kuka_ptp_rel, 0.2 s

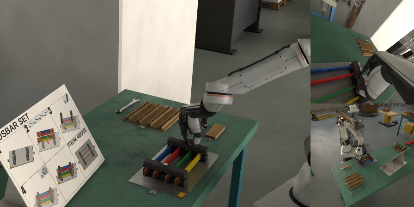R joints -39 -9 131 -65 57 78, 478 178 917, 5 -3 -100, 92 -40 6, 3, tips 24 49 154, 26 85 157, 9 62 106, -14 57 94, -30 55 85. Torso joints 413. Base. Camera -545 1387 1772, 64 -65 -41, -70 -72 4

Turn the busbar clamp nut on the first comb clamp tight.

PTP_REL {A1 4.05, A2 -3.46, A3 3.28, A4 4.85, A5 -12.10, A6 -9.45}
GRIP(2.5)
